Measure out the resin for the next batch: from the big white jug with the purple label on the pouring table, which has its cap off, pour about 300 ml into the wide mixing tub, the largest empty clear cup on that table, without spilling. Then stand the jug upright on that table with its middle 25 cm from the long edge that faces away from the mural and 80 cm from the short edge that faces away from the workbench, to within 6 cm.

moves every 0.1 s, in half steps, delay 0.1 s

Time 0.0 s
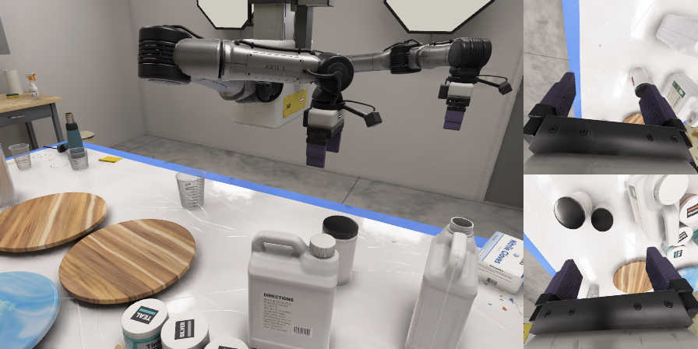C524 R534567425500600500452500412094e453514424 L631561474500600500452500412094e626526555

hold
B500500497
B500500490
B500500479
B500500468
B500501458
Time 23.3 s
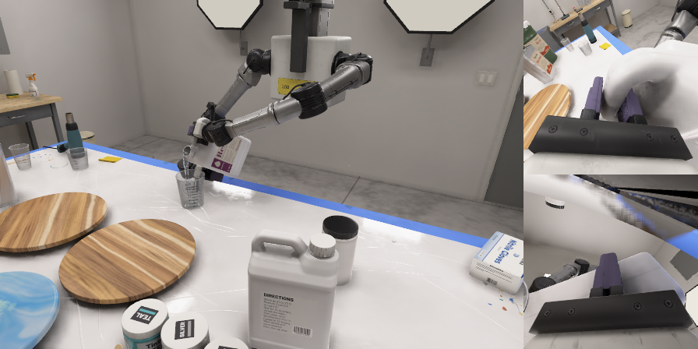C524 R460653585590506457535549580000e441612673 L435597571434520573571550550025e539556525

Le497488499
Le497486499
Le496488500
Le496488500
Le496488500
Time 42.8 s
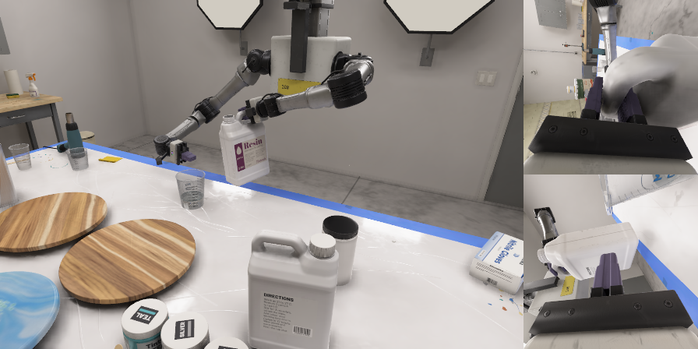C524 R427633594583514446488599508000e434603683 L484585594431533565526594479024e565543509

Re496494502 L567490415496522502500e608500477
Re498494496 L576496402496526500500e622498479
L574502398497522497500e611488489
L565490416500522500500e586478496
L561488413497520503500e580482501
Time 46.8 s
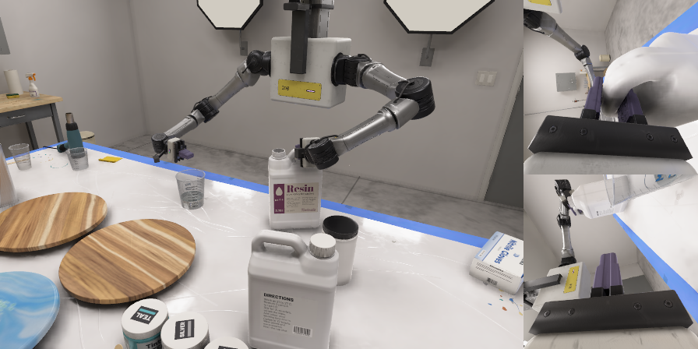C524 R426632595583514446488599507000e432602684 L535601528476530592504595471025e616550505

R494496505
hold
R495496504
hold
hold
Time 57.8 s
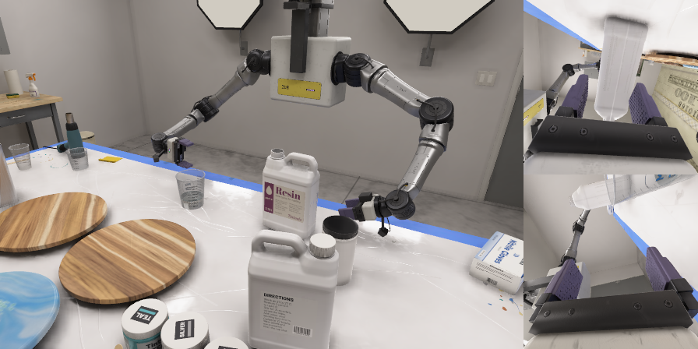C524 R425632595583514446489599507094e433602683 L571641496421538549447499415066e644568520

L507496497
hold
hold
L500500500
hold
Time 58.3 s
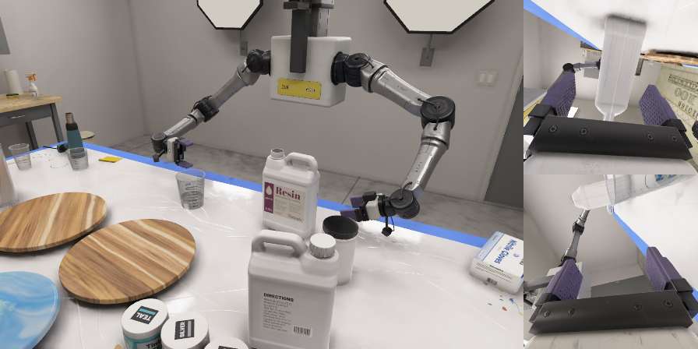C524 R425632595583514446489599507094e433602683 L573640495421538549447500415094e645567520

hold
hold
hold
hold
hold
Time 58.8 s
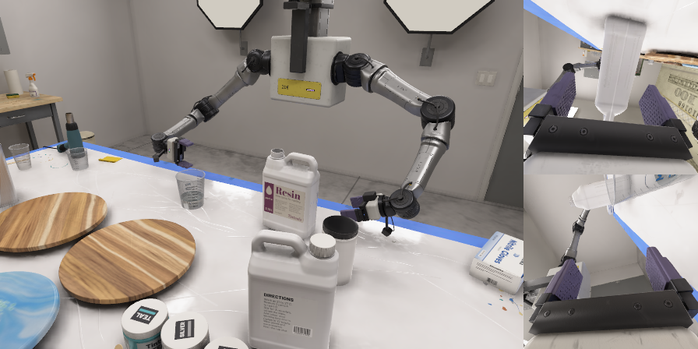C524 R425632595583514446489599507094e433602683 L573640495421538549447500415094e645567520

hold
hold
hold
hold
hold
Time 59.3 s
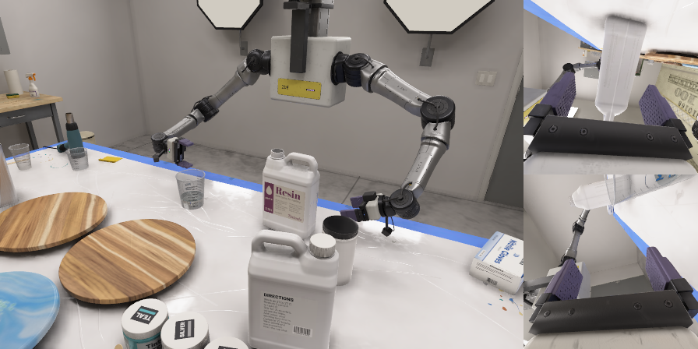C524 R425632595583514446489599507094e433602683 L573640495421538549447500415094e645567520

hold
hold
hold
hold
hold
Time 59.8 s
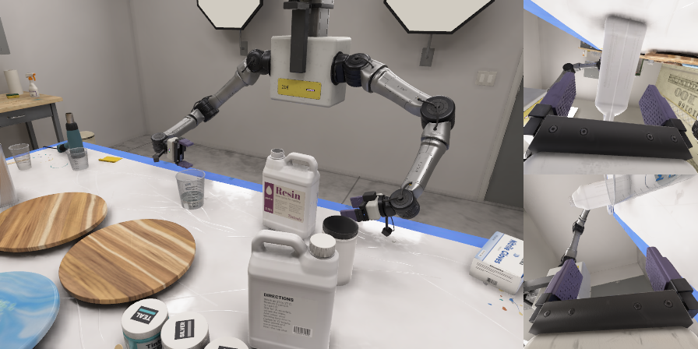C524 R425632595583514446489599507094e433602683 L573640495421538549447500415094e645567520

done
